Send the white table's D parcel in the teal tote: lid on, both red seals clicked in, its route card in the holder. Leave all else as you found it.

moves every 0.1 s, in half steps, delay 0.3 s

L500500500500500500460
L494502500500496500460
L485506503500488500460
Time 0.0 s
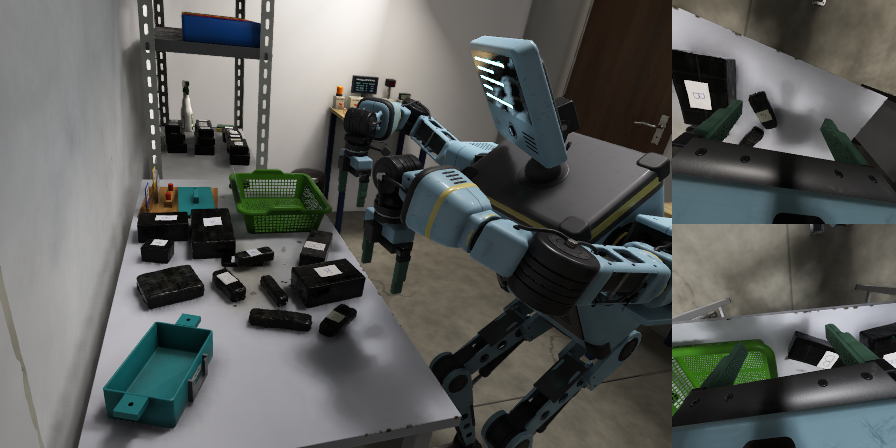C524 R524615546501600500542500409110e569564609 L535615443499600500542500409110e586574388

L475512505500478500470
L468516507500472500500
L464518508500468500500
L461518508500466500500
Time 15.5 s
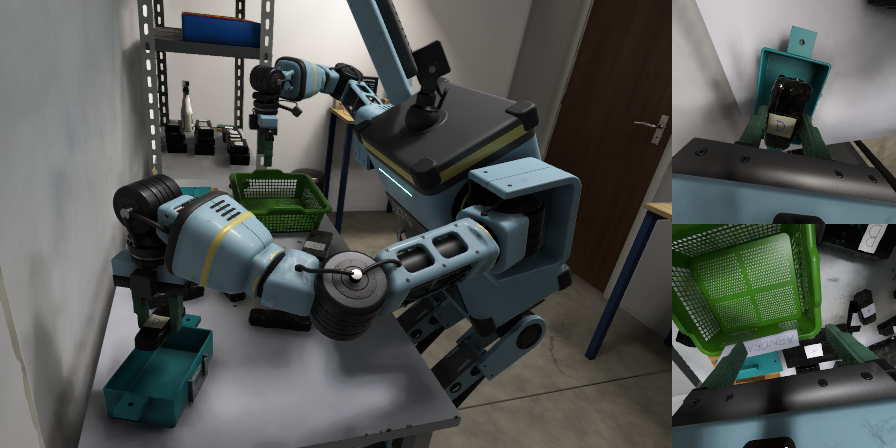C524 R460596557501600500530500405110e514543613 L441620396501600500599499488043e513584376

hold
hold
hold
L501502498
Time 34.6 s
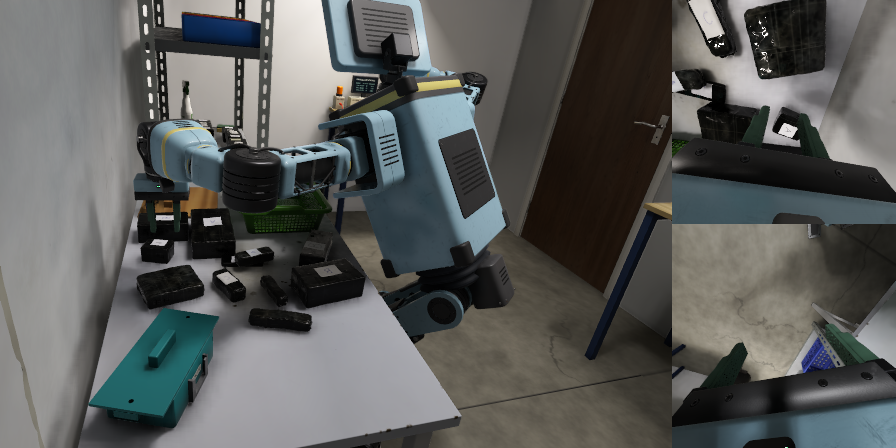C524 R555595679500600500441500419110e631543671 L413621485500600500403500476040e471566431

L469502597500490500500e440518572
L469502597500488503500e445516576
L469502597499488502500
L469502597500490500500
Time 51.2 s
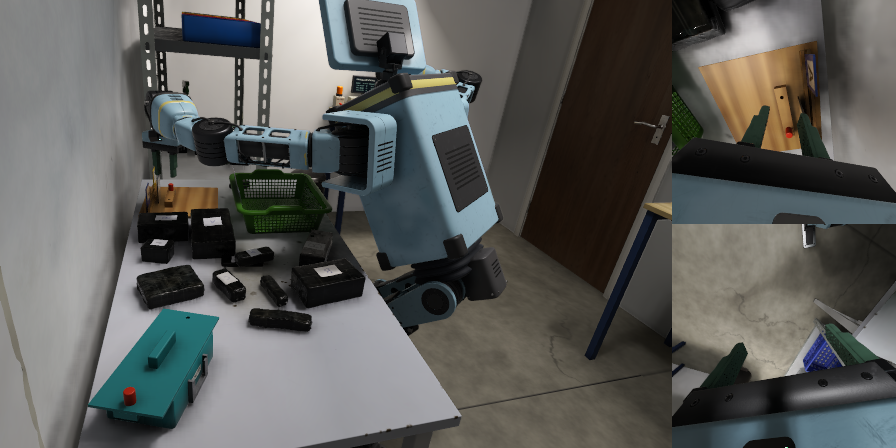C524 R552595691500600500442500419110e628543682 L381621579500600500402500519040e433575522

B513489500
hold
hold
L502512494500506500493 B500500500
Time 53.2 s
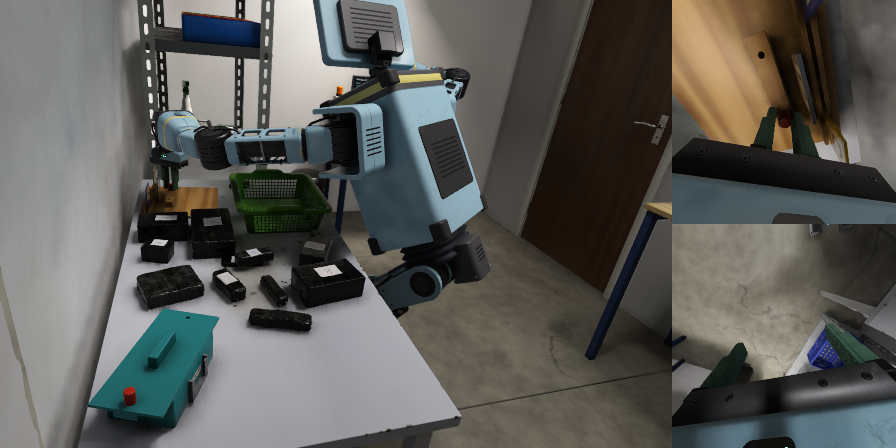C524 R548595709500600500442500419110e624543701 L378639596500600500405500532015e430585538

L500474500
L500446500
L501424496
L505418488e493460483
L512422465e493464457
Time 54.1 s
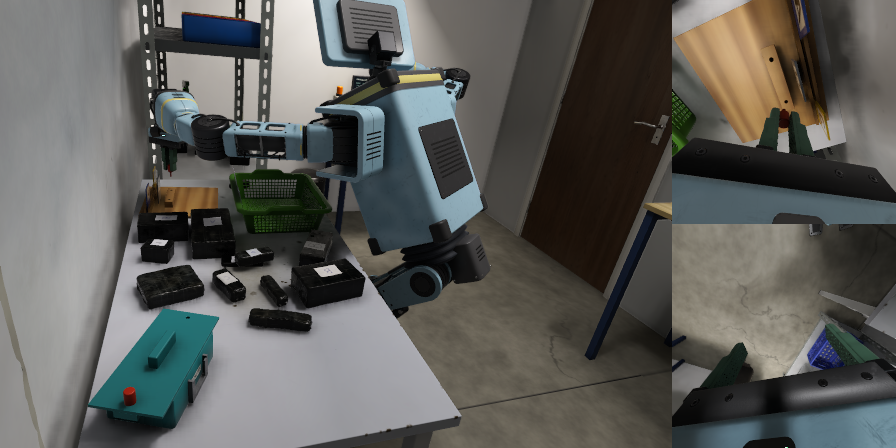C524 R548596709500600499442500419110e624543701 L380620592500600500405500532014e429576533

L538500398
L539500397498496499500
L539502397
L537502397501498498500
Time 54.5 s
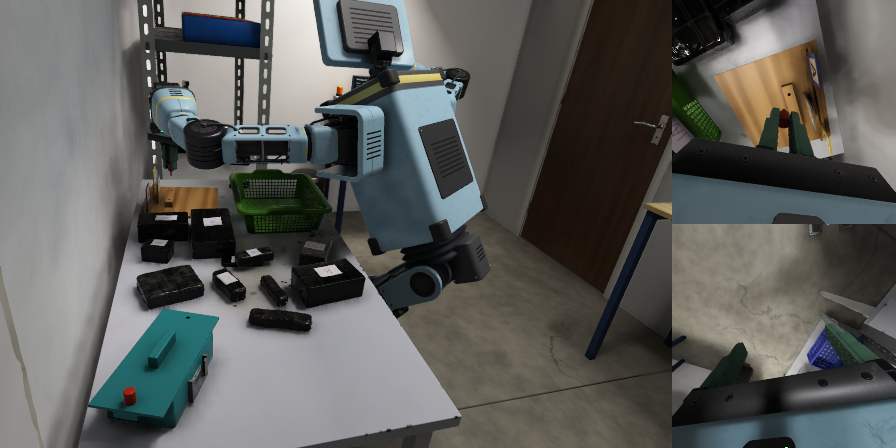C524 R548595709500600499442500419110e624543701 L387615572499600500404499529014e431576510

L537500400501496498500
L537500400
L538500398498496499500
L538500398
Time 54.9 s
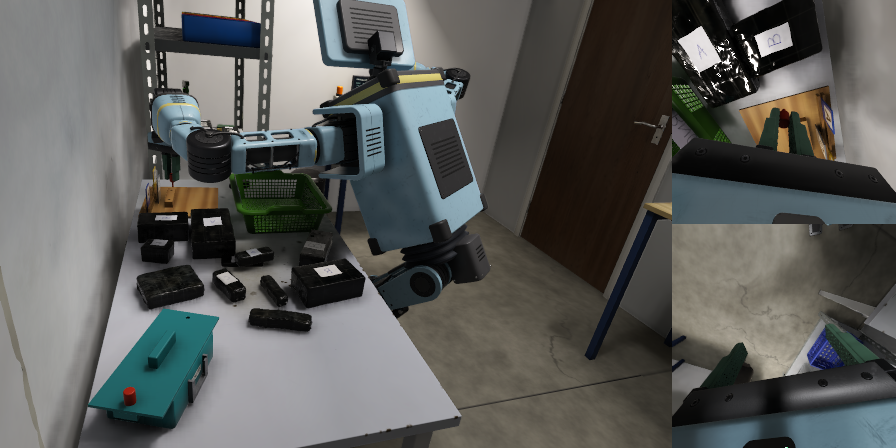C524 R548595709500600499442500419110e624543701 L396615550500600500404499527014e440575488

L537500400500496500500
L537500400500496500500
L537500400e584472440
L537500400500496500500e583478450
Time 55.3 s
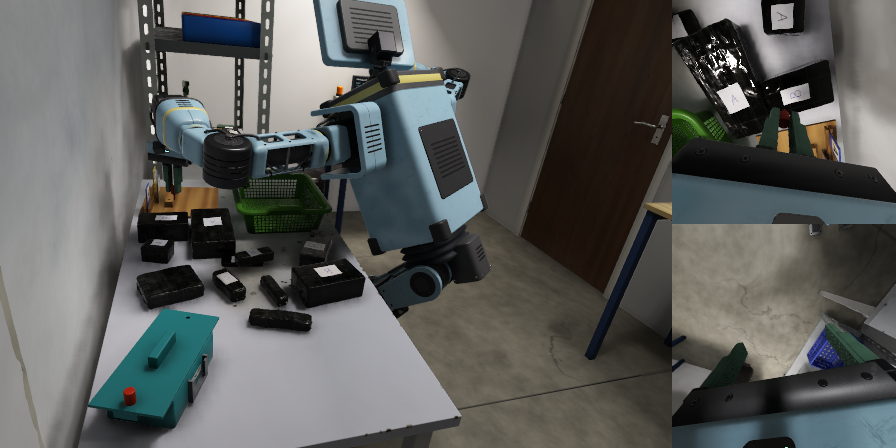C524 R548595709500600499442500419110e624543701 L404615527500600500403500524014e454570469

L537500400e586478456
L538500398498496499500e585478463
L537498400
L537498400500498500500
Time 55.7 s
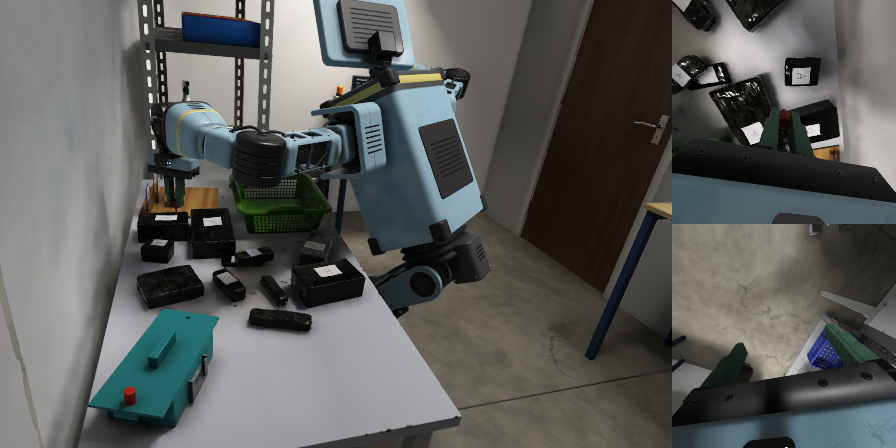C524 R548595709500600499442500419110e624543701 L413615505499600501402499521014e472564456

L537500400500496500500
L537500400500496500500e570492486
L537500400498496499500e564498490
L537500400498496499500e559498493
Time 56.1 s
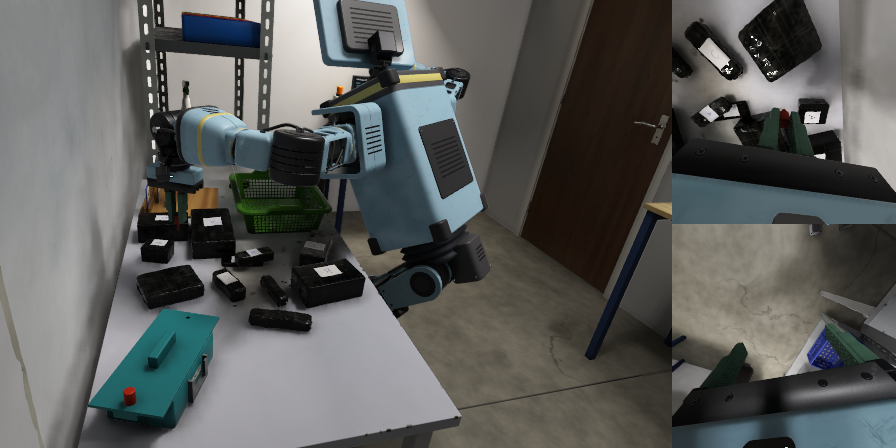C524 R548595709500600499442500419110e624543701 L421615482500600500402500519014e491559449

L538498398500496500500
L538498398
L537500400499496502500
L537500400
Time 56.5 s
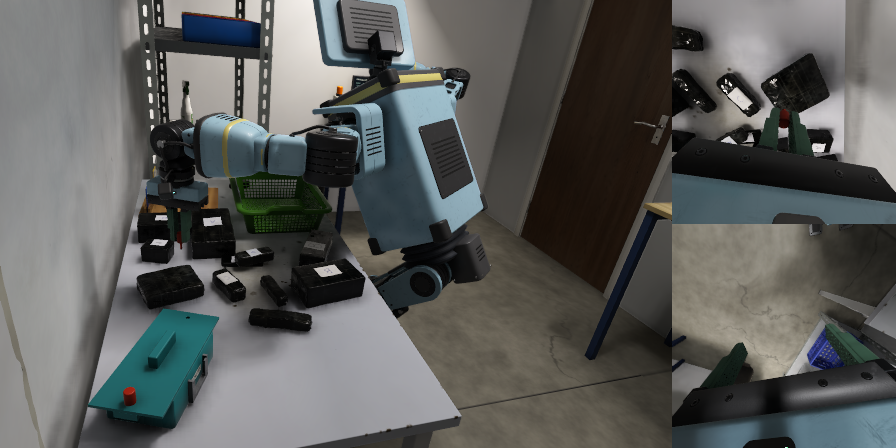C524 R548595709500600499442500419110e624543701 L430615460500600501401500516014e505558447

L537500400498496499500e524508500
L534504403
L531510413500498500500
L520524443
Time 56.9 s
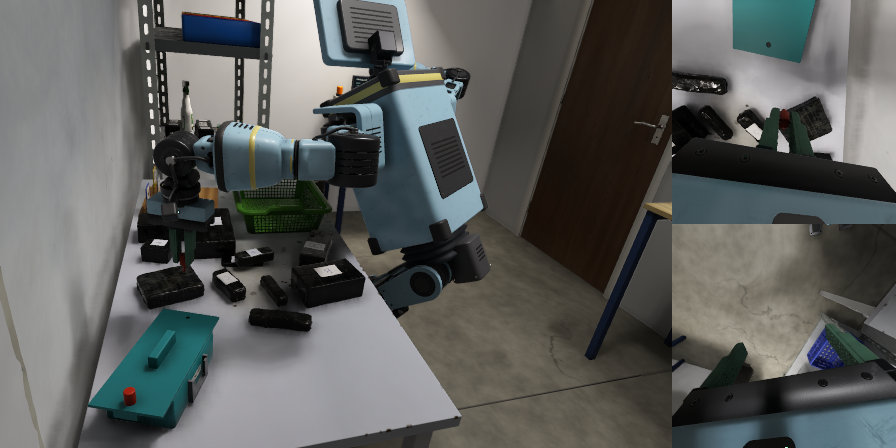C524 R548595709500600499442500419110e624543701 L438615438499600501401499514014e515557447

L509532474497498500500
L501522493
L500508500
hold
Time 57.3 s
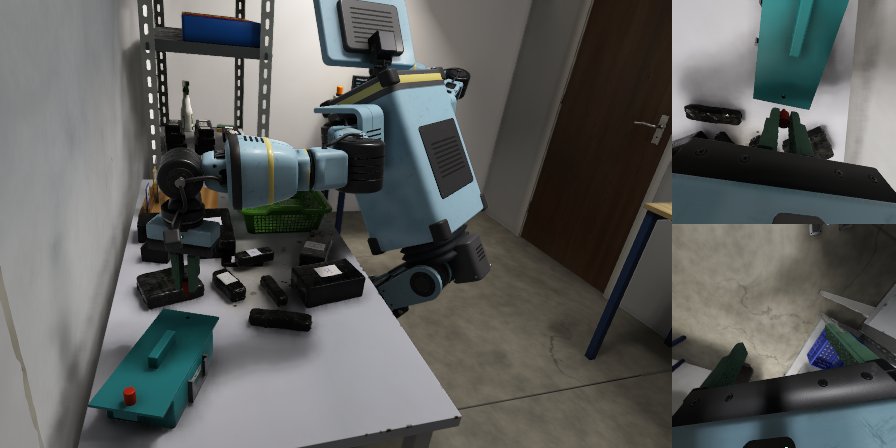C524 R548595709500600499442500419110e624543701 L445618420500600501401500512014e517559447

hold
L498514499504500501500
L500530497506500500500
L500532497
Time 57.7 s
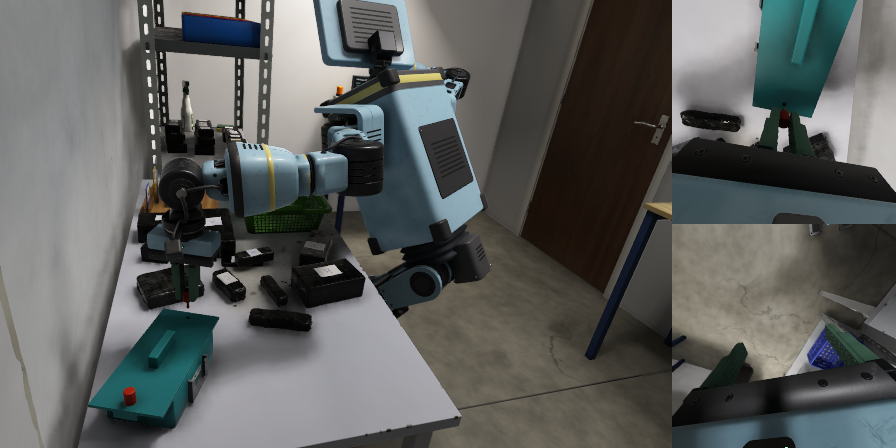C524 R548595709500600500442500419110e624543701 L446621419500600500401500511014e517560446

L498528499503500500500
L500528500
L500530500
L501532498
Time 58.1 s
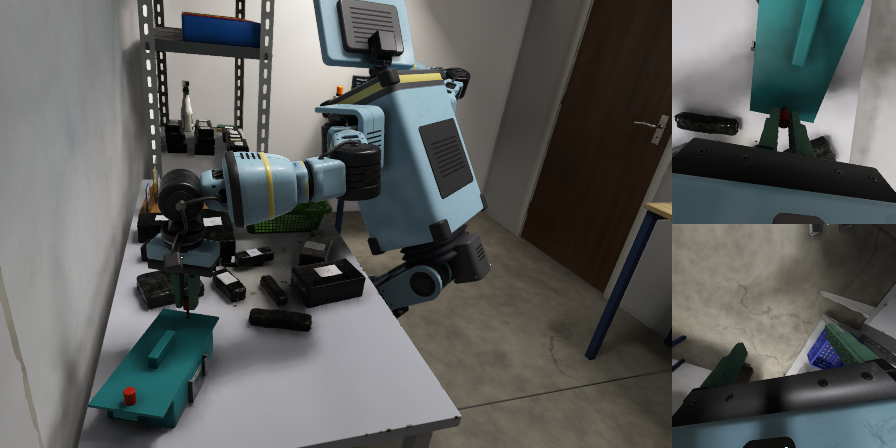C524 R548595709500600500442500419110e624543701 L445626418500600503401500511014e516562446

L501528498
L500530497
L500528497
L500518497
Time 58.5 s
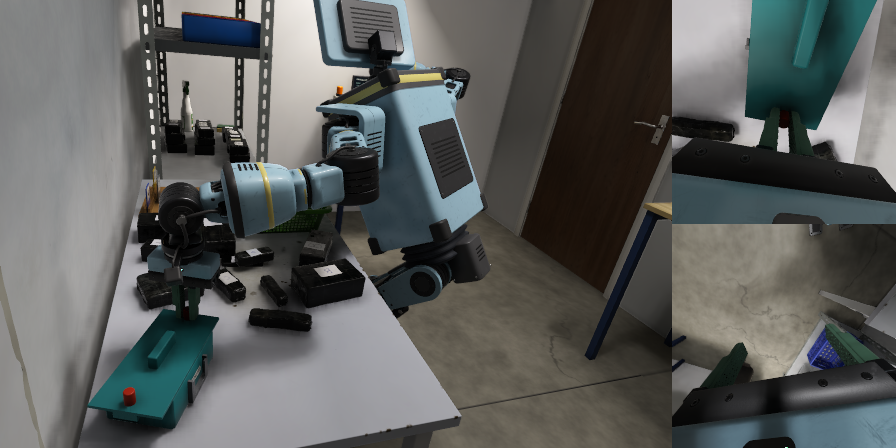C524 R548596709500600499442500419110e624543701 L445631418500600504401499511014e515564446

L501508498
L501500498
L501492498
hold
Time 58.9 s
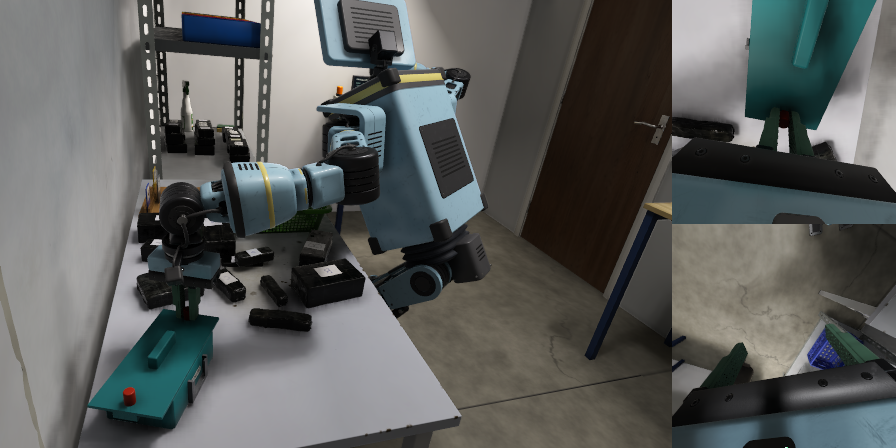C524 R548596709500600499442500419110e624543701 L445631418500600503401499511014e515564446

L500494500500500500500
hold
hold
L499502502
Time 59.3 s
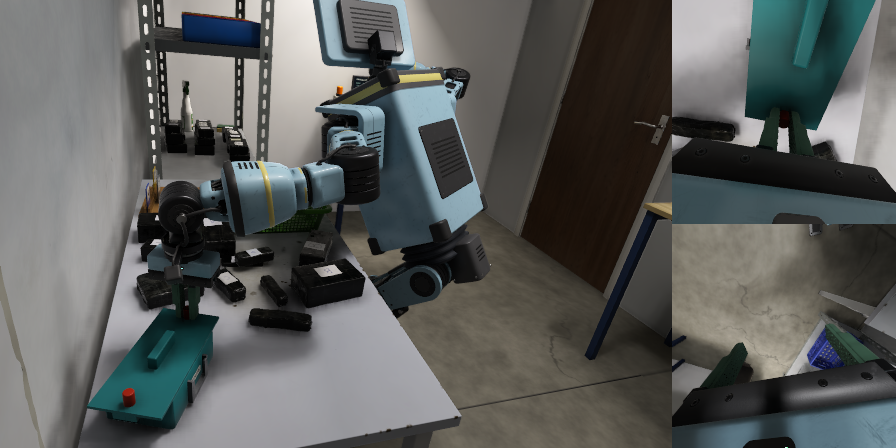C524 R548595709500600500442500419110e624543701 L445630418500600503401500511014e516564446

L500504500500500500526
L500504500
hold
hold
L500496500
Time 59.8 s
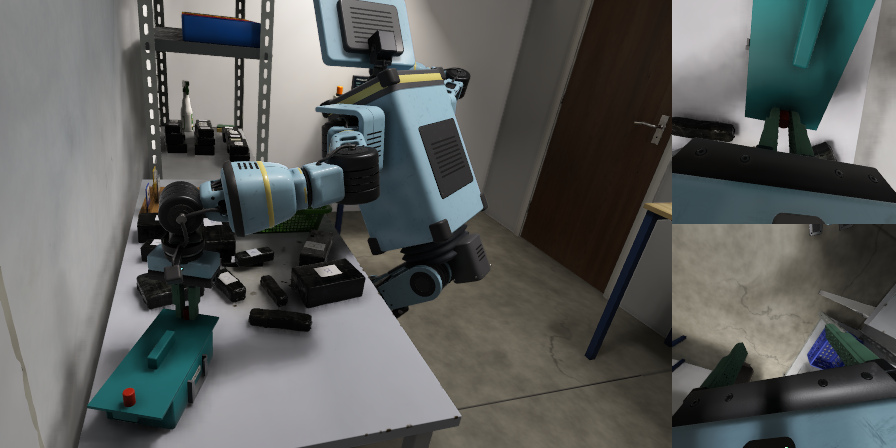C524 R548595709500600500442500419110e624543701 L445631418500600503401500511019e516564446

L500476500
L499454504e504490501
L492444525500498500500
L482448548500496500500
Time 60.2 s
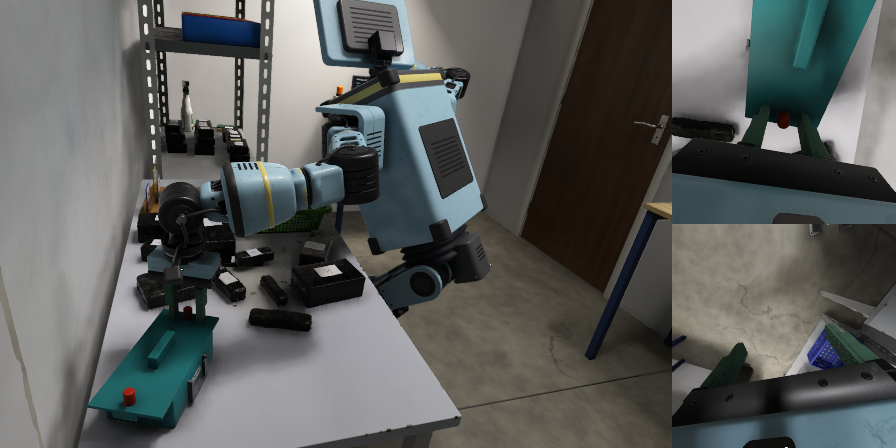C524 R548595709500600500442500419110e624543701 L445631418500600503401500511040e515564446

L474468573500494500500
L467490590500492500500
L466500597500492500500
L465502599500492500500
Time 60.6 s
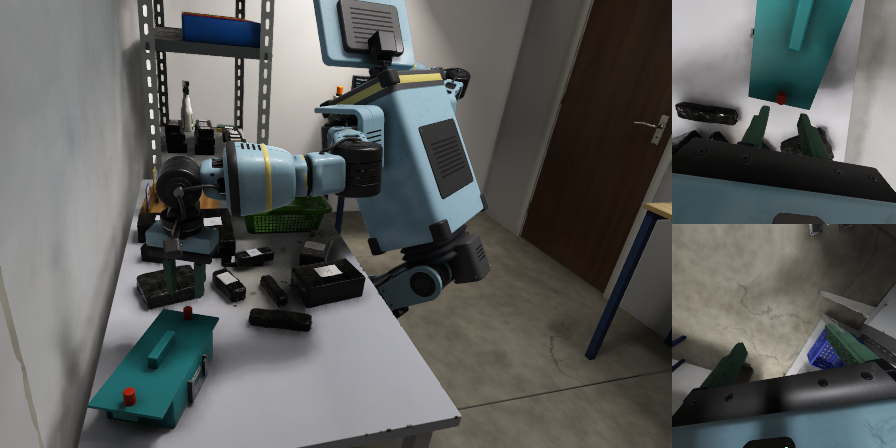C524 R548595709500600500442500419110e624543701 L443620424500600503400499510040e516560446

L465502599500492500500e466502500
L463500598500492500500e460504500
L464500596500492500500e453504502
L466502597501492498500
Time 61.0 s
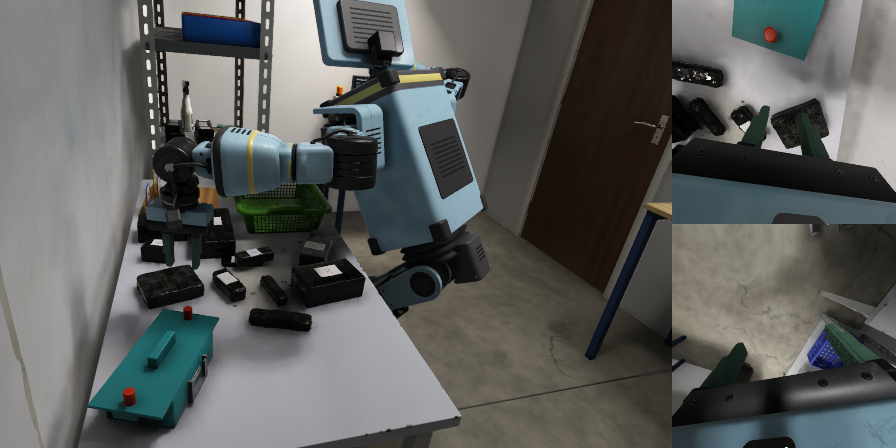C524 R548595709500600500442500419110e624543701 L436618444499600502400499504040e513558447

L466500597501490498500
L464500596500490500500
L464500596500492500500
L466500597500492500500e430516516
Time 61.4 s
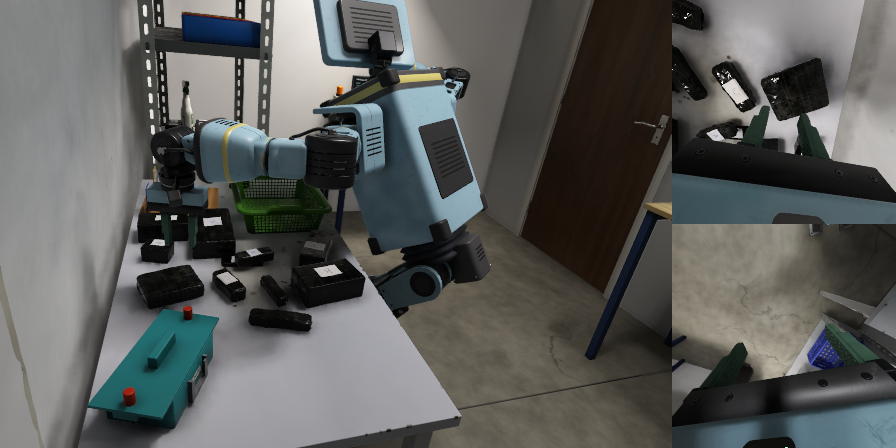C524 R548595709500600500442500419110e624543701 L428618466500600502400500498040e502558447

L465500599500492500500e426520521
L463500598502492501500e424522527
L464502596500492500500
L464500596500492500500
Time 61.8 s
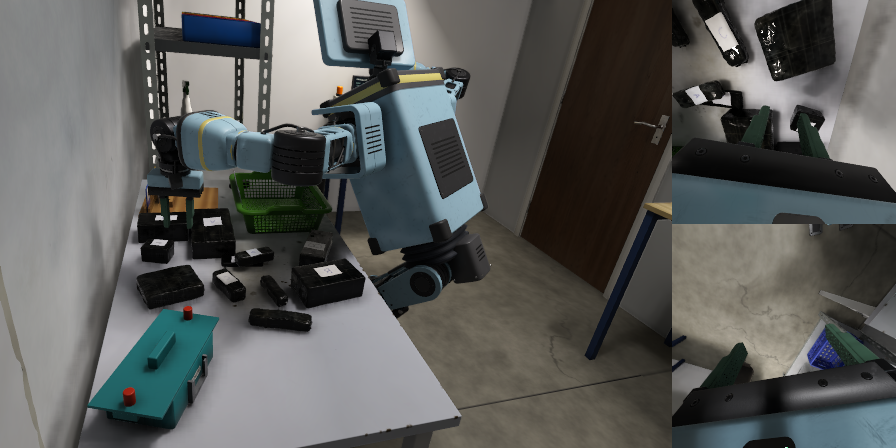C524 R548595709500600500442500419110e624543701 L420618487500600502400500491040e487560450

L464500596500492500500
L463500598500492500500
L465500599500492500500
L466500597500492500500
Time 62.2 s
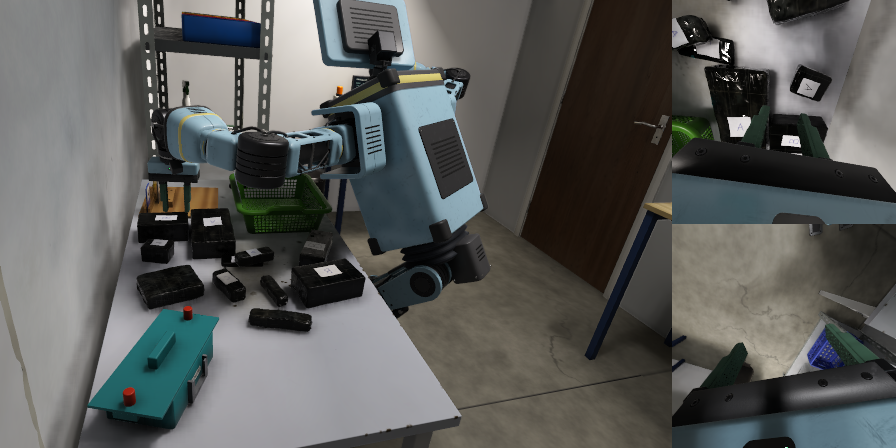C524 R548595709500600500442500419110e624543701 L411618509500600501401500485040e469565458

L466502597500492500500
L464500596499490502500
L464500596499490502500e441514584
L463500598500492500500e449506583
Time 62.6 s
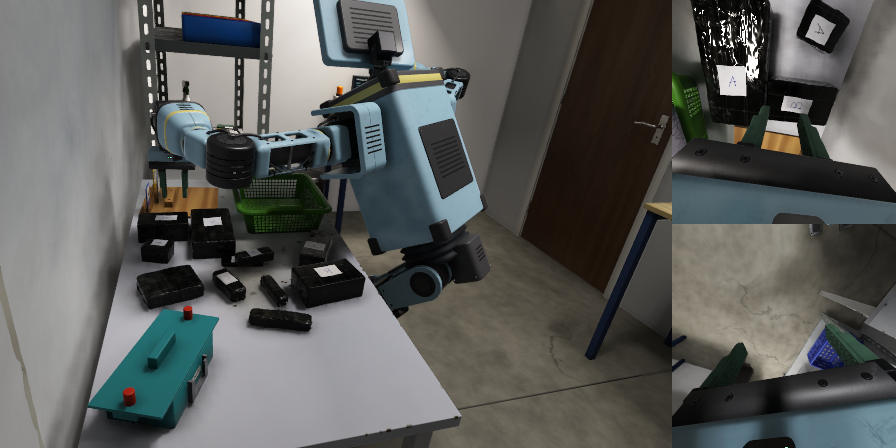C524 R548595709500600500442500419110e624543701 L403618531500600501402500478040e452571471

L463500598502492501500e453510591
L466500597500492500500e460508592
L466502597500492500500e465508599
L466500597499492502500e473502598
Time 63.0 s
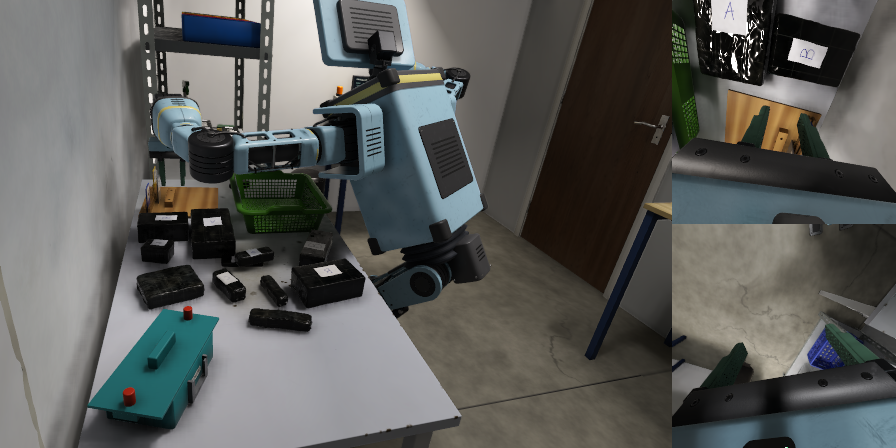C524 R548595709500600500442500419110e624543701 L395618552500600501404500471040e438575490

L467500593499492502500
L468500586502494501500
L475500568502494501500
L482500545
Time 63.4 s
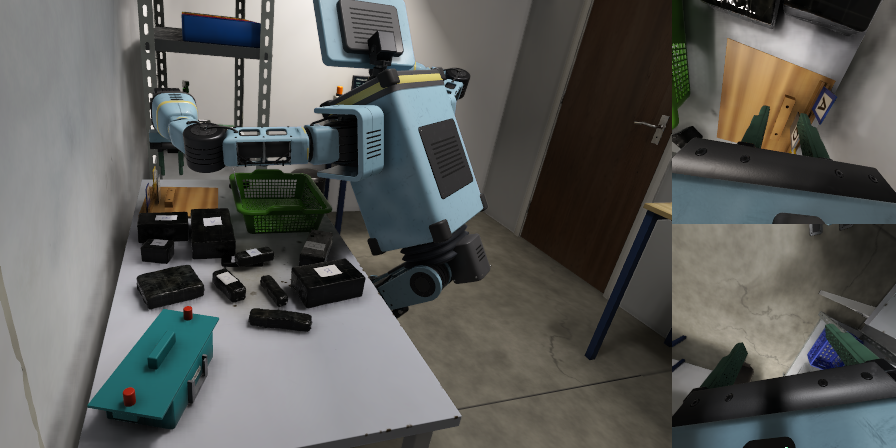C524 R548595709500600500442500419110e624543701 L387618574500600500406500465040e430576512

L490500521
hold
L500500500
hold
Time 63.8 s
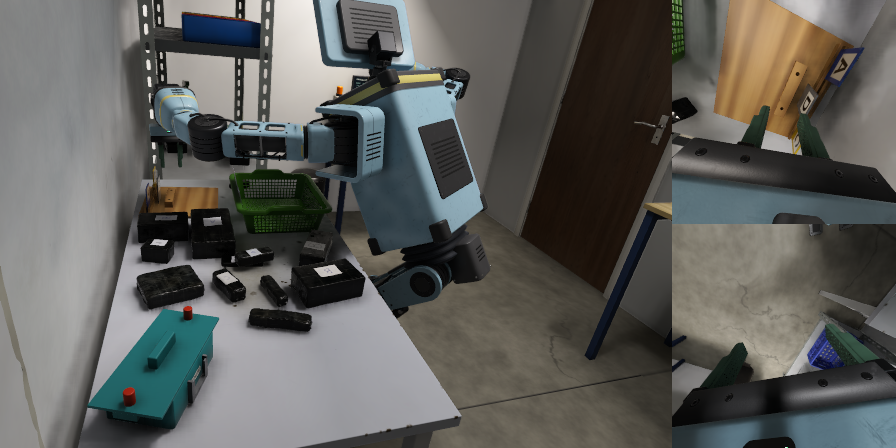C524 R548595709500600500442500419110e624543701 L382618589500600500408500461040e428575529

L498502499500500500494
L489504491500506500500
L478510483500512500500
L469518478500516500500
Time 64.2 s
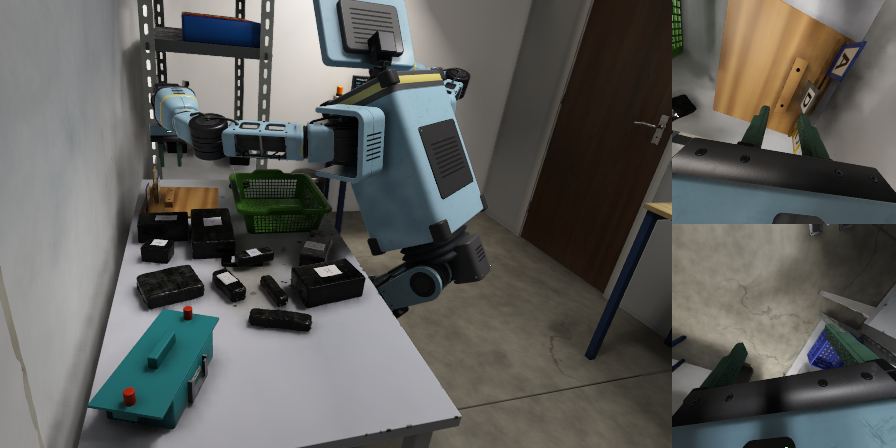C524 R548595709500600500442500419110e624543701 L381618590500600500408500461040e428575530

L466526476500518500500
L473532479500516500500
L484538488500510500500
L493536496
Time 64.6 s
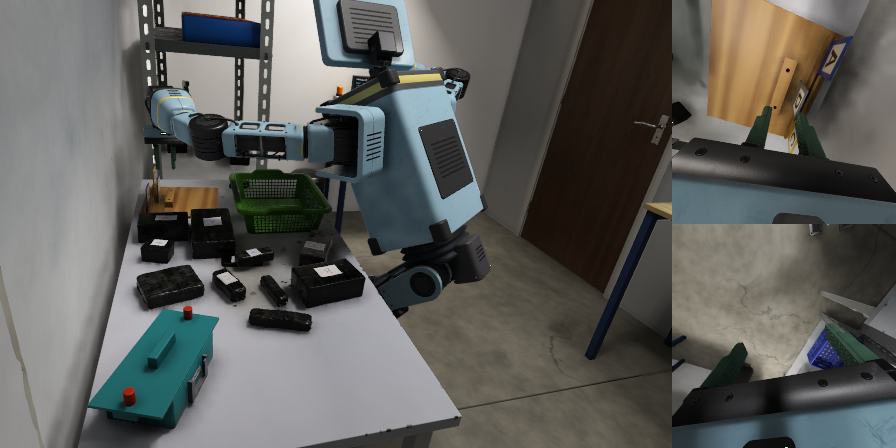C524 R548595709500600500442500419110e624543701 L377620587500600500405500469034e428576530

L498528499
L500514500
hold
hold
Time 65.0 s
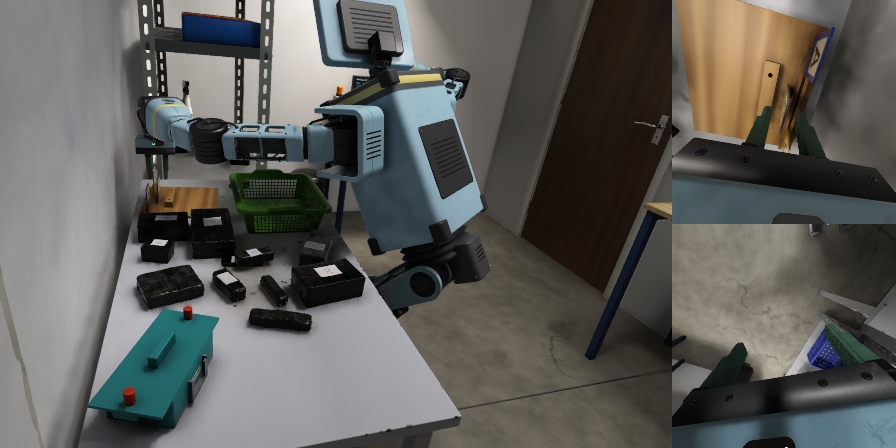C524 R548595709500600500442500419110e624543701 L373628584500600500403500476034e429579531

L500500500500500500466
hold
hold
hold
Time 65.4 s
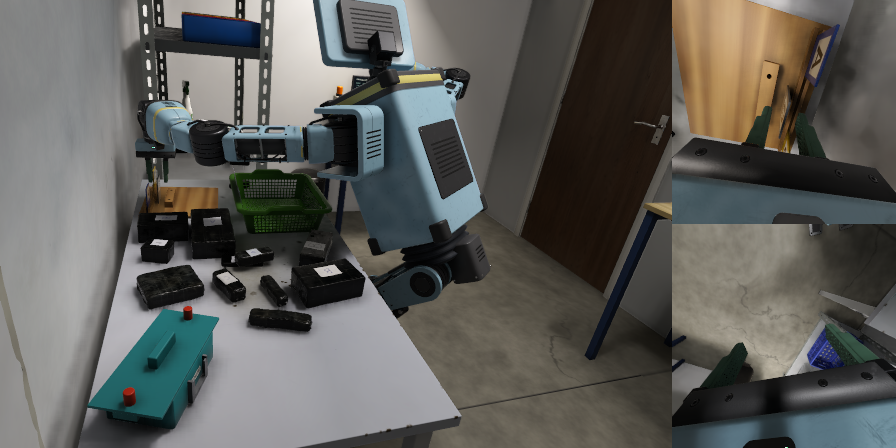C524 R548595709500600500442500419110e624543701 L373630584500600500403500476034e429580531

hold
hold
hold
hold
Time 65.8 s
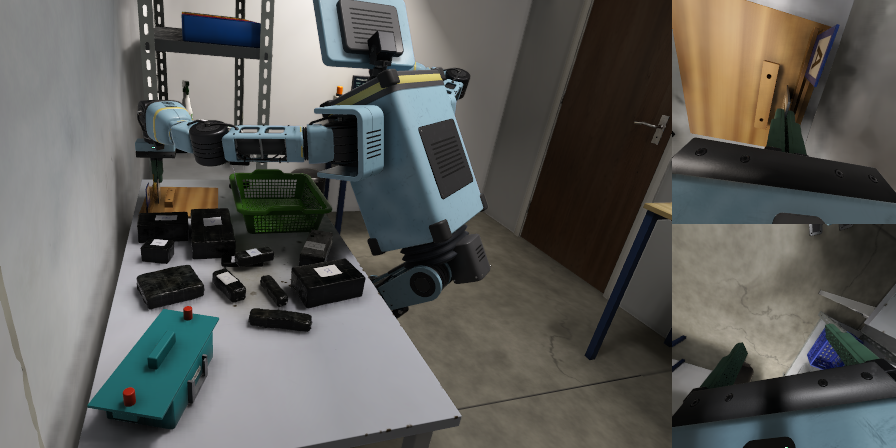C524 R548595709500600500442500419110e624543701 L373630584500600500403500476001e429580531

L500476500
L500448500
L501426498e498464499
L505418491e497458495
L511420469500502500500e499464467
L522434445500504500500
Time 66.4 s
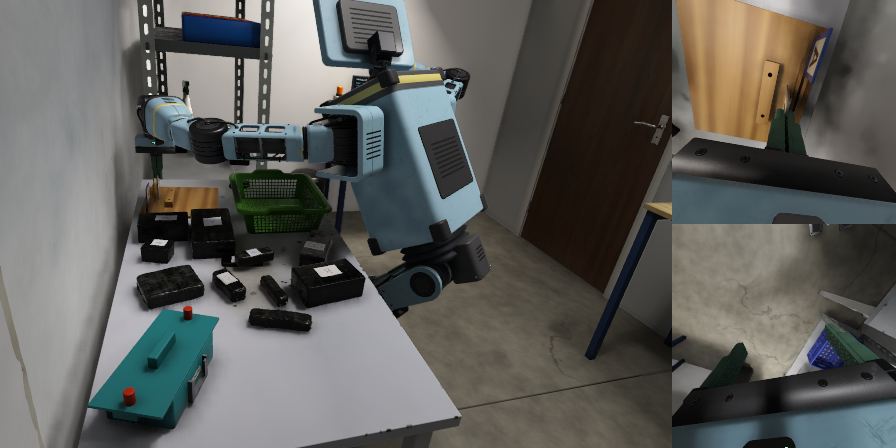C524 R548595709500600500442500419110e624543701 L373624584500600500403500476001e429577531

L531458424500504500500
L539482409501504498500
L543494405501504498500
L543498402501506498500
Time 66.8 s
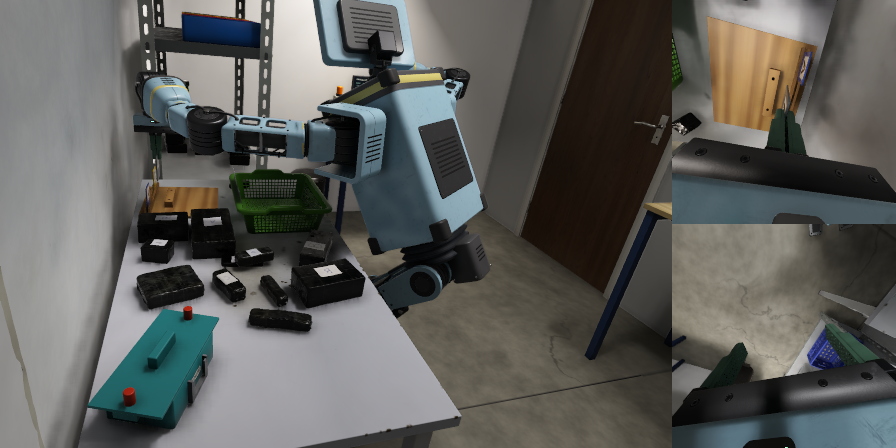C524 R548596709500600499442500419110e624543701 L376607577499600501402500478001e428570523

L543500402501506498500
L543502402501504498500
L543502402501504498500
L543500402501506498500
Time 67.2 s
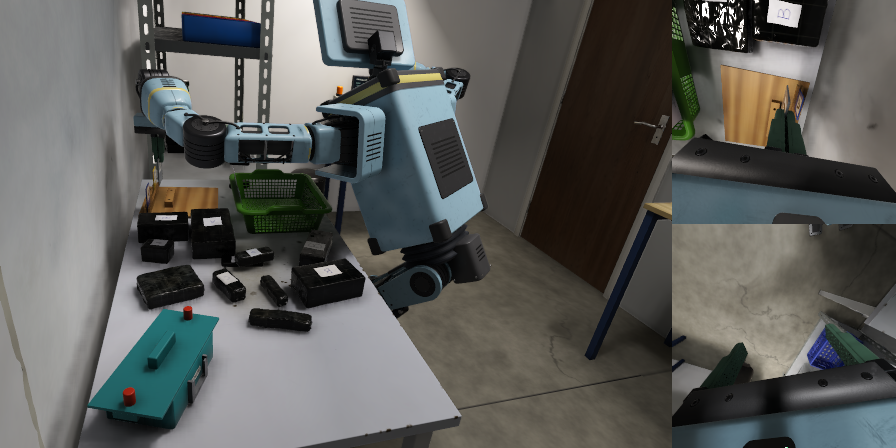C524 R548595709500600499442500419110e624543701 L385605557499600501402500481001e434571500

L544500403500506500500
L543500405500504500500
L541498403501504498500
L541500403501506498500
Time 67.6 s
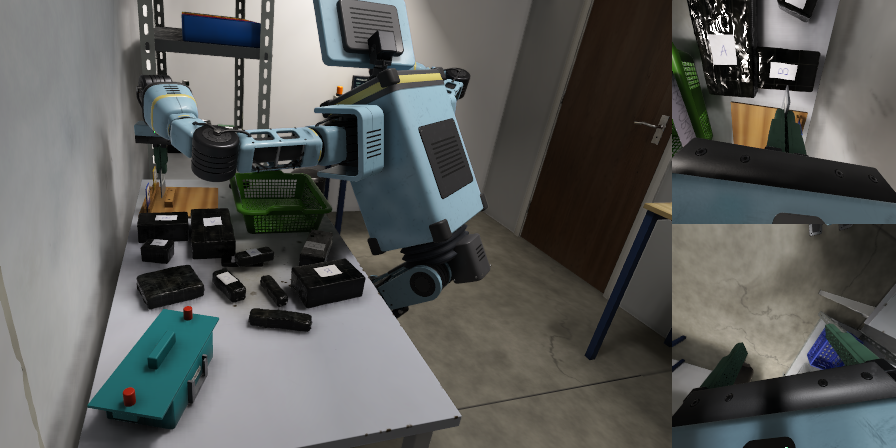C524 R548595709500600499442500419110e624543701 L394605535500600503401500485001e445571479

L543500402501506498500e581486438
L543500402502504501500e580492447
L541500403502504501500e582490454
L541500403501504498500e581486462
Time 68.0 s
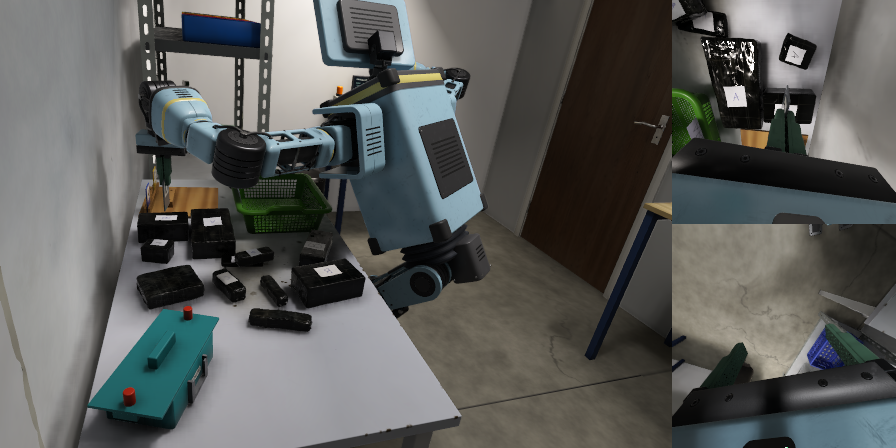C524 R548595709500600499442500419110e624543701 L404605514500600503401500489001e461567463

L543498405501506498500e577488469
L541498403500506500500e576494473
L543500402500504500500e574496479
L543500402500504500500e570498484
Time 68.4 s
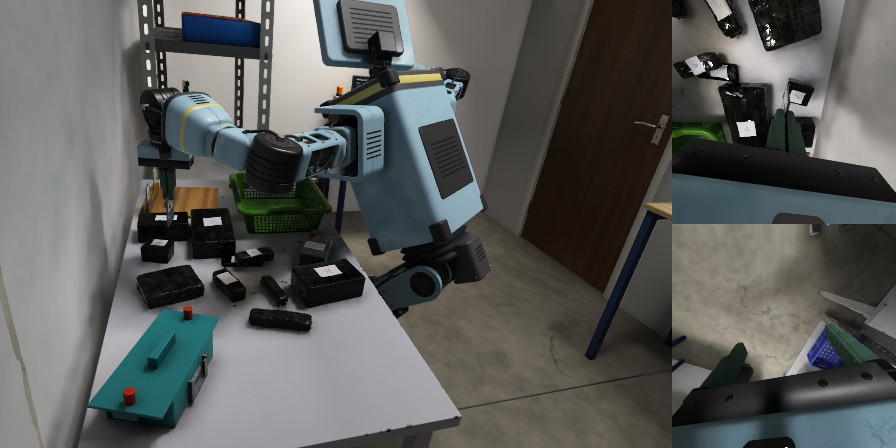C524 R548596709500600499442500419110e624543701 L414605492500600505400500492001e480564452

L541498403500504500500e563498488
L541500403500504500500e560498491
L543500405501506498500e555498495
L541498403500506500500e548502497
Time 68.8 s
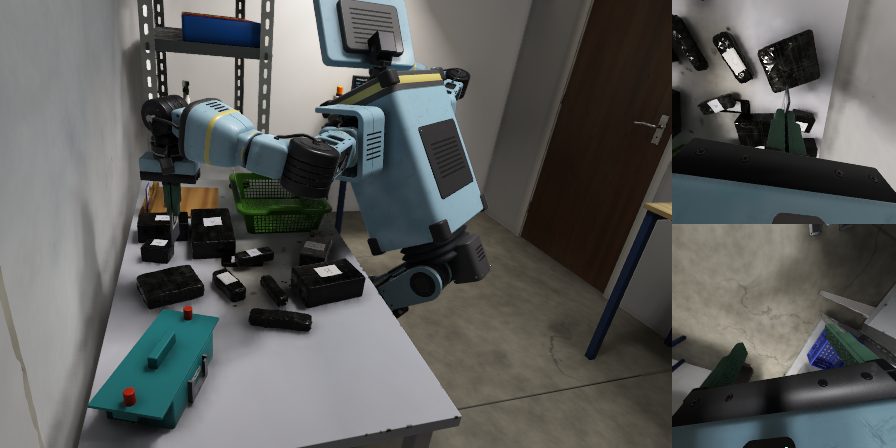C524 R548595709500600499442500419110e624543701 L423605471500600506400500497001e497563447

L543500402500504500500
L543500402500504500500
L541500403500506500500
L541500403500506500500
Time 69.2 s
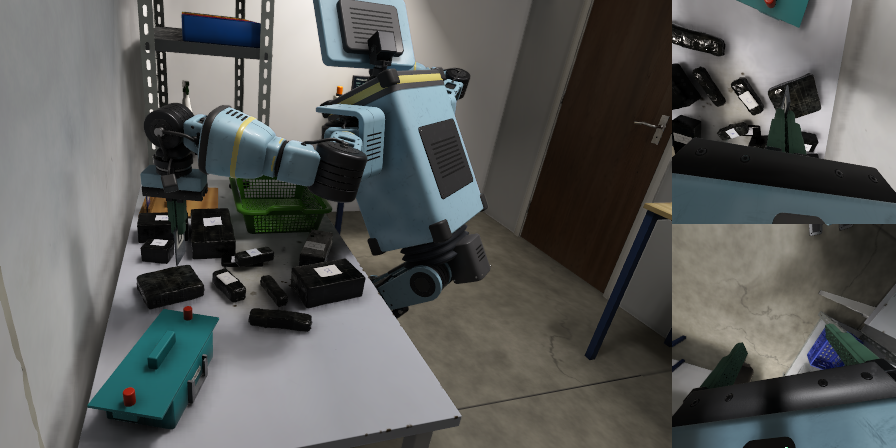C524 R548595709500600499442500419110e624543701 L433605449500600507400500501001e509563446

L541500403500504500500
L541498403500504500500
L541498403500506500500
L541500403500506500500
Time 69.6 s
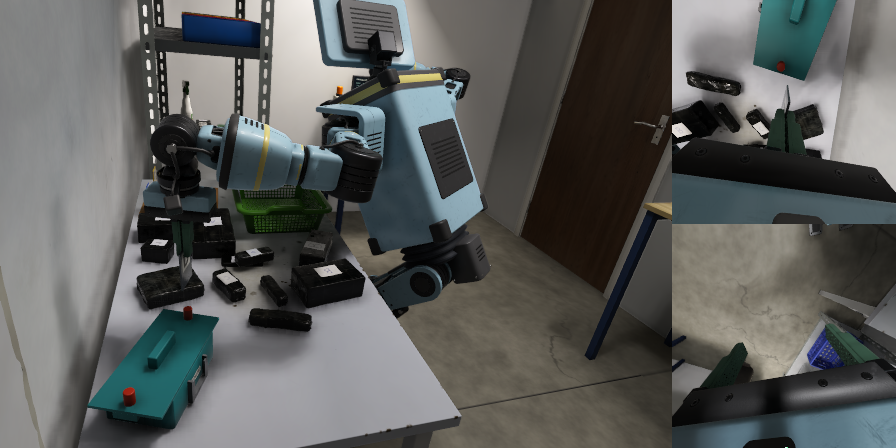C524 R548595709500600499442500419110e624543701 L443605428500600508400500504001e515563446

L541502406500504500500
L538502414500504500500
L525508437
L513514464498502499500
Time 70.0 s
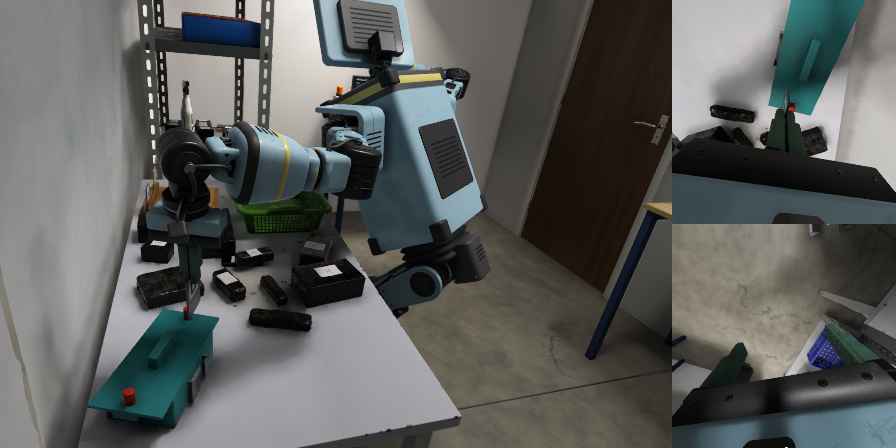C524 R548595709500600499442500419110e624543701 L452605406500600509400500508001e514561446

L504510483
hold
hold
hold
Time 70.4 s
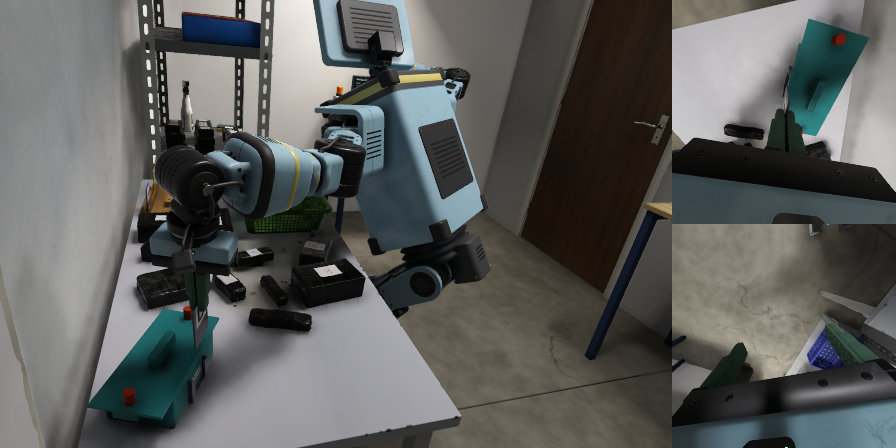C524 R548595709500600499442500419110e624543701 L459607392501600509401500510001e507561446

hold
L497520500
L494536500
L493540499
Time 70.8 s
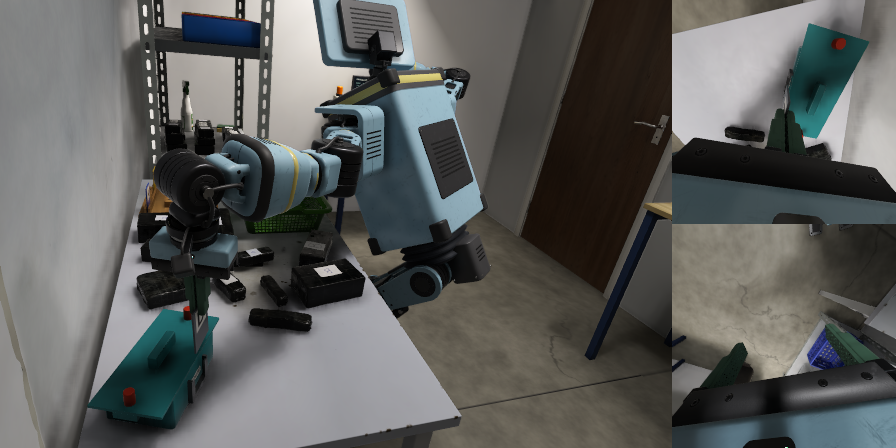C524 R548595709500600500442500419110e624543701 L459607391501600509401500510001e506561446

L494536498
L497530497
L497522500
L494516500
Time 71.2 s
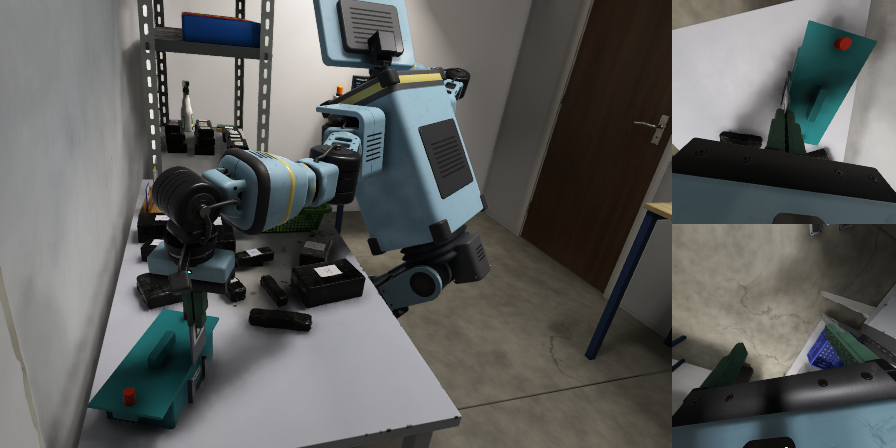C524 R548595709500600500442500419110e624543701 L458615391501600509401500510001e506565446

L494512500
L497510497
L497506495
L497504497499500502500
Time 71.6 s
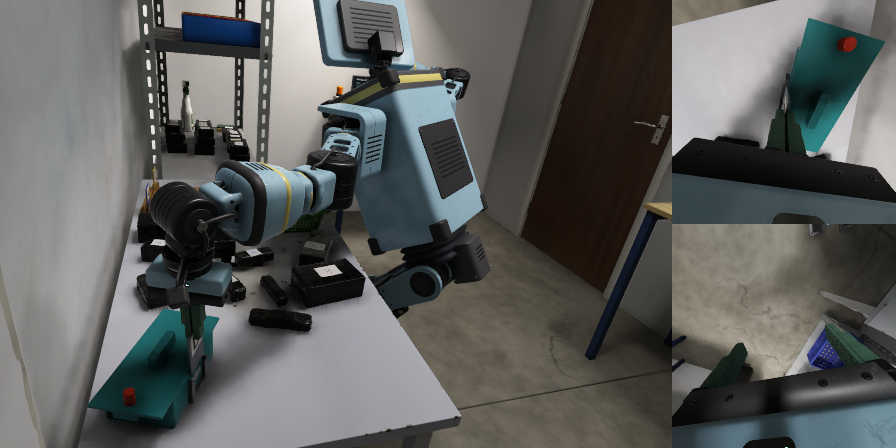C524 R548595709500600500442500419110e624543701 L457619391501600509401500510001e505567446

L499506502496502502500
L500508503493500502500
L502508504490500502500
L502508504490500502500
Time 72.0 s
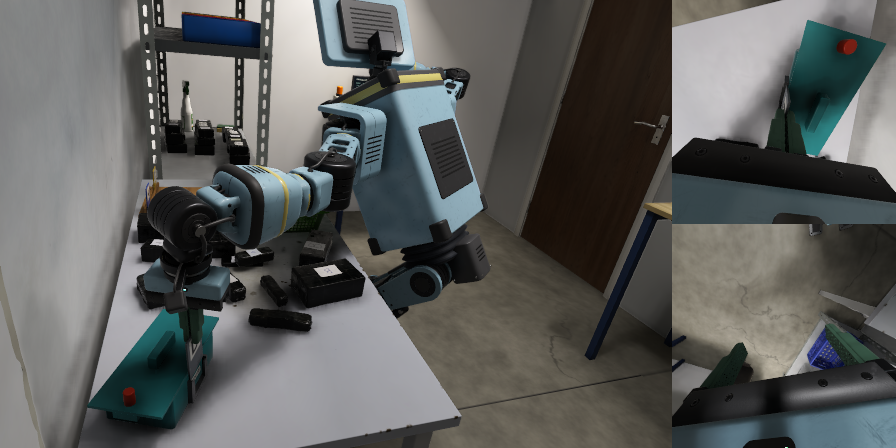C524 R548595709500600500442500419110e624543701 L456621391501600508401500511001e504568446

L500506503493500502500
L500504503
hold
hold
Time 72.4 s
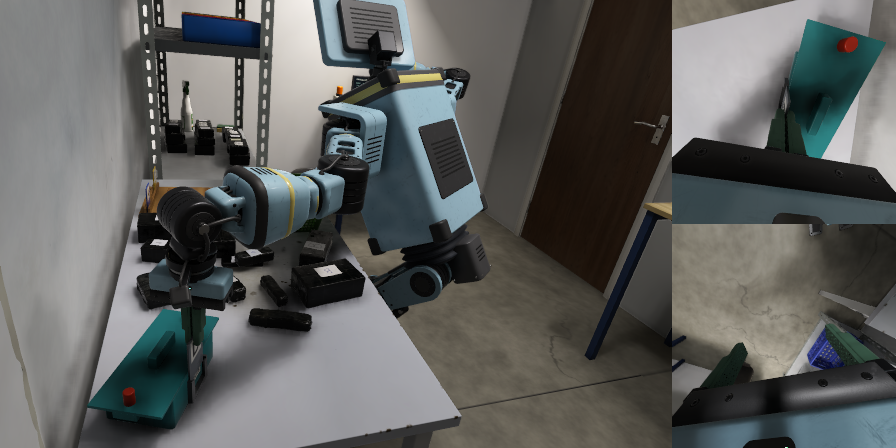C524 R548595709500600500442500419110e624543701 L457623392500600501401500511001e510569446

hold
L500514500
L500528500
L500532500
L500528500500500500528
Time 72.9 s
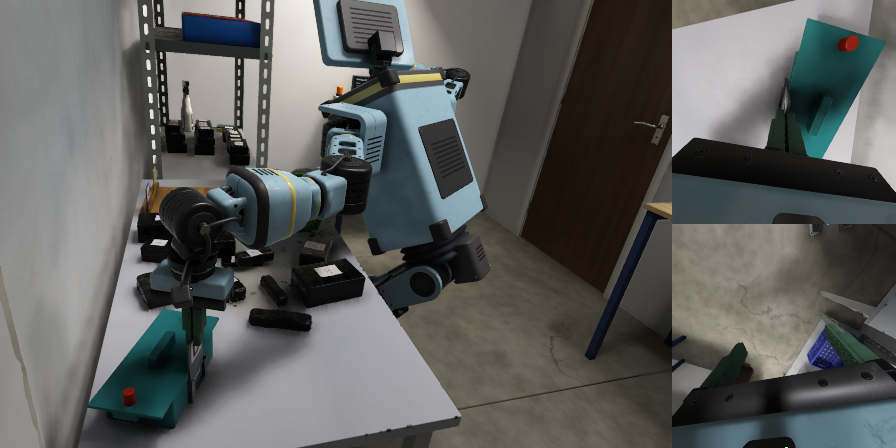C524 R548595709500600500442500419110e624543701 L457623392499600500401499511001e512569446

L502516501
hold
L500500500
hold
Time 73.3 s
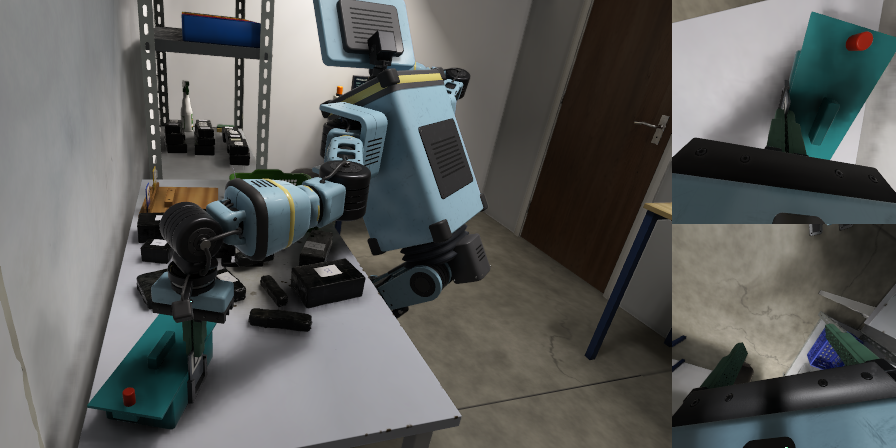C524 R548595709500600500442500419110e624543701 L457629392499600501401499511007e512572446

hold
hold
L500482500
L500464500
L500448500
